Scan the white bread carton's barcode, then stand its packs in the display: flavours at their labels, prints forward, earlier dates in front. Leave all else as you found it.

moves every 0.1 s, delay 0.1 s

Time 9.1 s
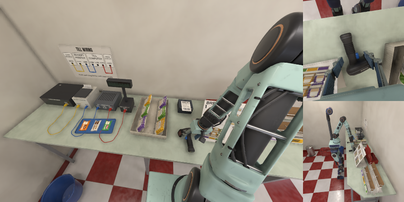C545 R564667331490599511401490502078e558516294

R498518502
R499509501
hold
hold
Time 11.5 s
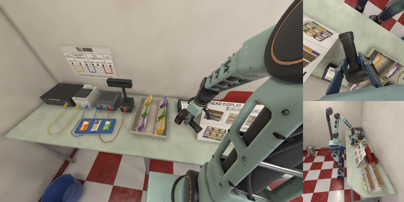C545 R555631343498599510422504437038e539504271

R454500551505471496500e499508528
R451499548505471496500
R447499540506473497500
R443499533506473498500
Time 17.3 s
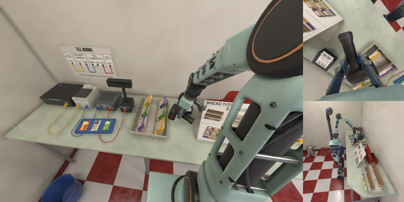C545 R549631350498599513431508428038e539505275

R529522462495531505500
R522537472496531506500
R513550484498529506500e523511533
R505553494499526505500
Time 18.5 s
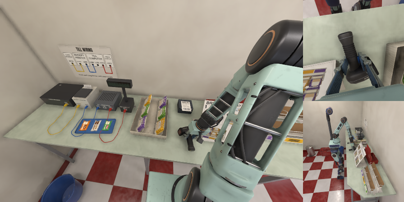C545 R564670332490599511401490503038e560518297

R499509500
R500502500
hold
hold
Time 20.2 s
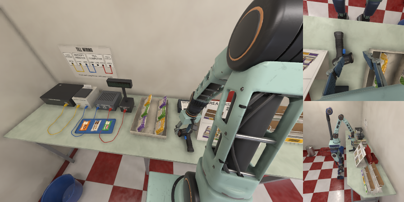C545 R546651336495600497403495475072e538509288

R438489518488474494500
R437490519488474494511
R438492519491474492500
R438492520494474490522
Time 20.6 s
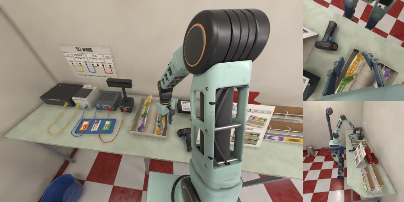C545 R519645344511597479420496440072e524515298

R438493520495473489500
R438494520495474488514
R439495520495474488500
R442497519496475489511e455540514
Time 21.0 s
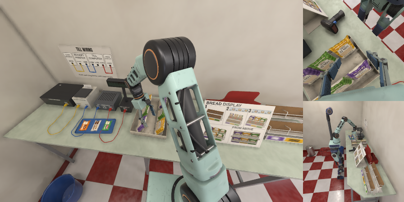C545 R492641353536591479450500414100e504527306

R454505516496478490500
R472513511497483493500
R491517506499490496500
R504516501
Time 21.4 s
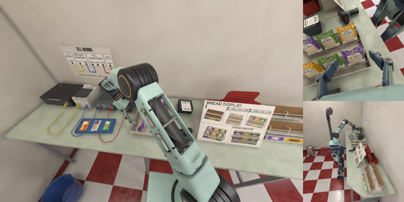C545 R472643359555583488480500402111e487543311

R507510500
R504504500500500501500
hold
hold
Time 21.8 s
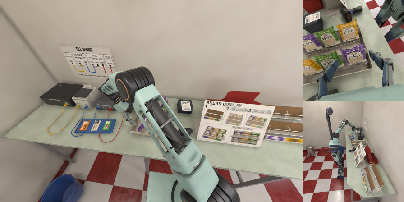C545 R473647360556582490483500401111e486545312

R504504499
R508509498
R511514498500500501500
R513517497
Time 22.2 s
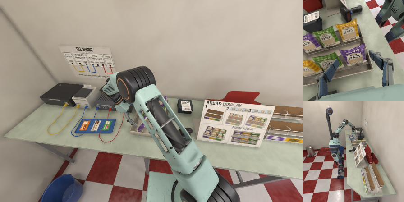C545 R475649359556583490483500401111e486544312

R513518497
R512517498
R510515498
R508511498
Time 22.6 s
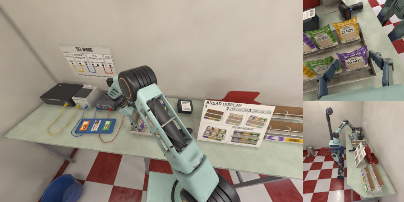C545 R480657358555583490483500401111e487545313

R504506499
hold
hold
R500500500500500500478
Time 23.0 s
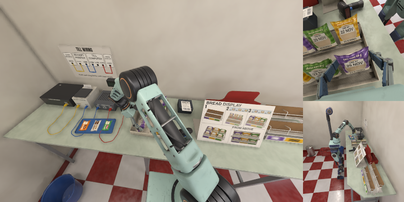C545 R482660358555583490483500401111e488545314

hold
hold
hold
hold
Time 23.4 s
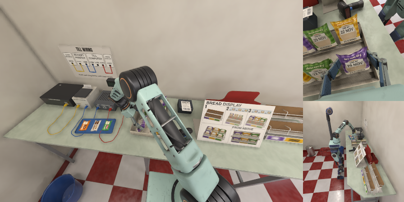C545 R482660358555583490483500401090e488545314

hold
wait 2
R502492500
R504482500
R506469499
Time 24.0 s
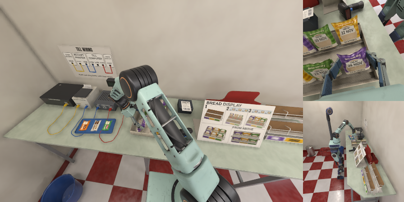C545 R483657358555583491483500401089e488544313

R506458500e515475490
R509448502e519472488
R517443505500499500500
R532447509500497499500
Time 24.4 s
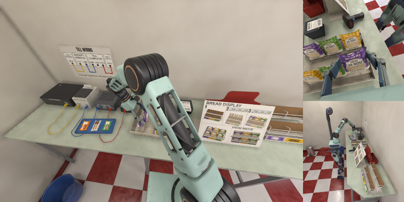C545 R486638358554583491484500401089e494534309

R546456513499496499500
R554461517499496499500
R555463517499496499500
R556465516500493499500
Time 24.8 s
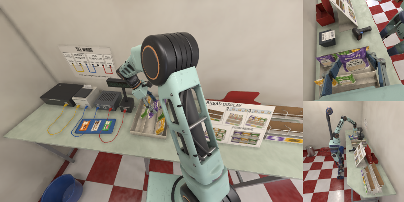C545 R506619364555583494490500401089e506522302

R557467517500489499500
R559469517499485499500
R559471517498483499500
R559472518499483499500
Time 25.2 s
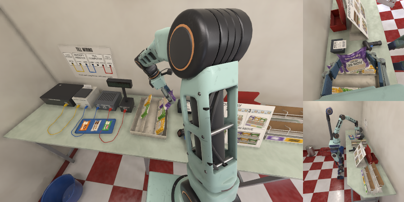C545 R532605371556583503508498400089e518514294

R558473518499483499500
R560473518499483499500
R560473518499483499500
R559473517499483499500
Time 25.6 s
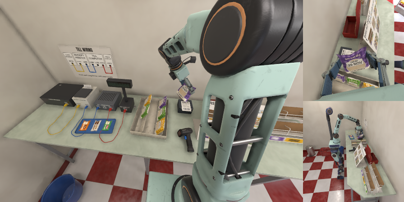C545 R558594378554583516533496406089e528508285

R559472517499483499500
R553476516499485499500
R546479514500487499500
R533485510500490500500
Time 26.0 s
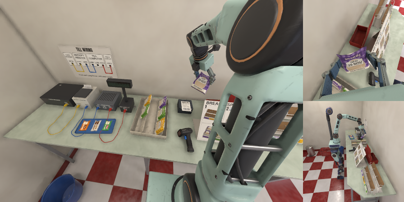C545 R582582385550583526554494416089e535507282

R522489506500494500500
R510495503500497499500
hold
hold
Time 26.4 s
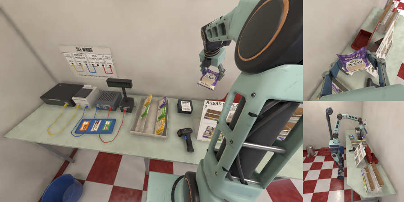C545 R591579387547583530561494421089e539507282

hold
hold
hold
hold
B499499500
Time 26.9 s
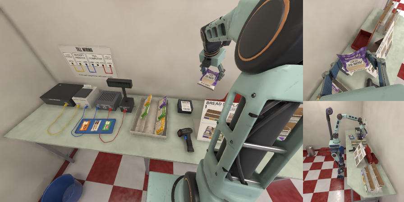C545 R590579387548583530561494421089e539507282

B499495500
B500489500
B501484500
B501479500
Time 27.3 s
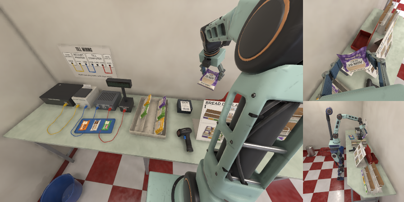C545 R591578387548582530561494421089e539507282

B500474500
B500470500
B501467500
B501466500
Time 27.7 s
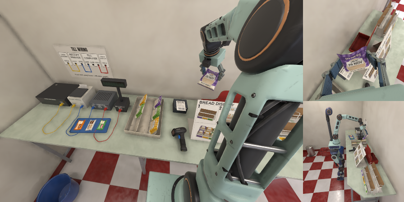C545 R590579387548583530561494421089e539507282

B501465501
B500464501
B500465500
B500468500
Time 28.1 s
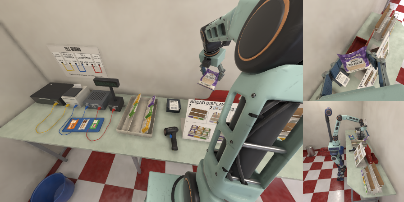C545 R590579387548583530561494421089e539507282

B501471500
B501475500
B501479500
B500484500
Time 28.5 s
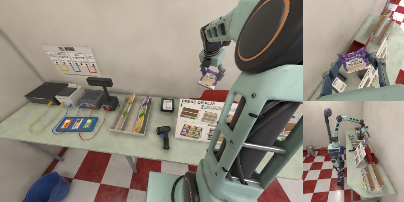C545 R590579387548583530561494421089e539507282

B500489500
hold
hold
hold
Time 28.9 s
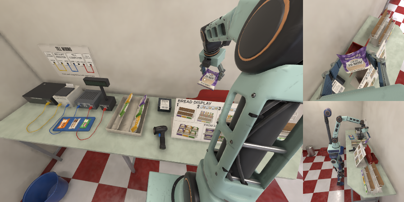C545 R590579387547583530561494421089e538507282

hold
hold
R508500501500499500500
R517500502501497500500
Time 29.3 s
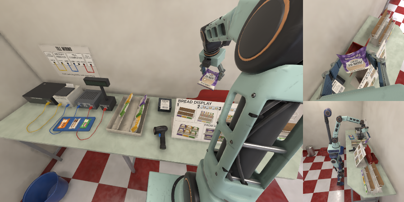C545 R590579387548583530561494421089e539507282

R531500503501494500500
R543499504501492500500
R554499506502491500500
R562500507502489500500
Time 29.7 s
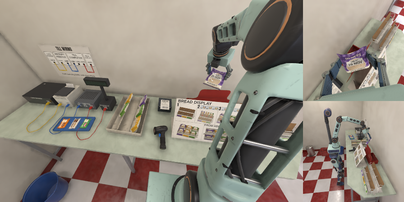C545 R603578389545582535567494426089e543507283

R564500507502488499500
R565500506503488499500
R564502505503488499500
R563506503503488499500
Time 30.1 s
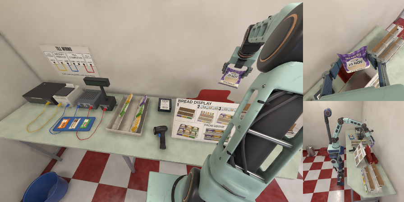C545 R630579392539581544579496439089e556512287

R561515499504486500500
R559523494504485500500
R555531488504484500500
R549538485504484500500
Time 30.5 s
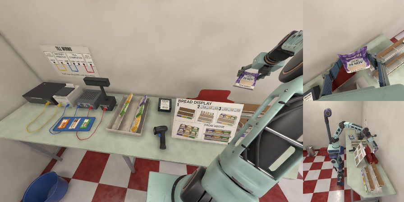C545 R657584391529579554590498456089e577522289

R544542483504484500500
R540544482503484500500
R530543487503488500500
R520541494502492500500
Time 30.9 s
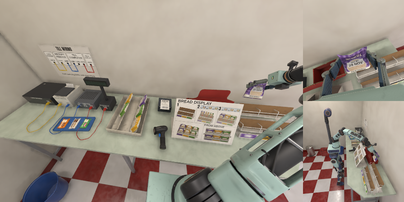C545 R676602384514577562598500479089e599539285

R509531500
R503521502
R500510502
hold
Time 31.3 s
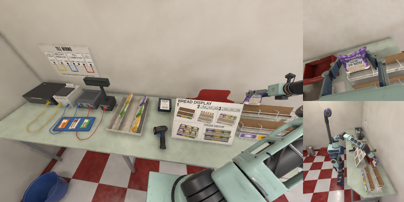C545 R682616382509576565599500486089e607549284

hold
hold
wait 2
R499500500
hold
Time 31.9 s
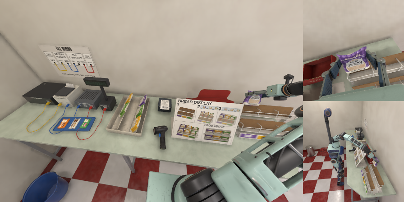C545 R682617383510576565599500486089e607550285

hold
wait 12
R500501500
R501507499501499500500
R501514497
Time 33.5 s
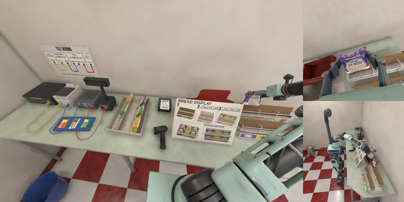C545 R682617383510576565599500485089e607549285

R501519494
R500521493
R500523491500499500500
R499524491
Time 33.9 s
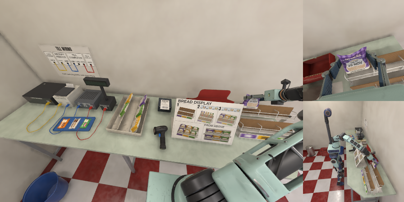C545 R682625381509575565599500486089e609551283

R499521492
R498516494500500500520
R499509497
hold
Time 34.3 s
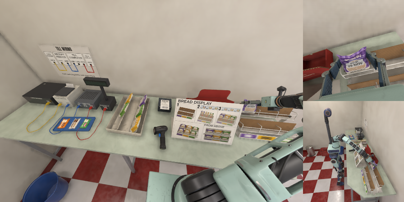C545 R682634377508575565599500487090e611553280

hold
hold
hold
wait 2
R500494494
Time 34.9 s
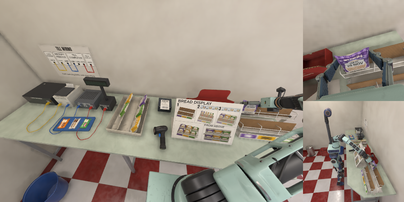C545 R682635377508575565599500487110e611554280

R499487488
R496475481
R492466479500501501500
R484457486497506501500
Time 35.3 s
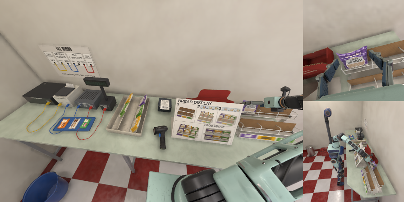C545 R681629372509575565599500487110e609548276

R474452496494511502500
R465450509492514502500
R461453516492516502500
R455459518492515503500
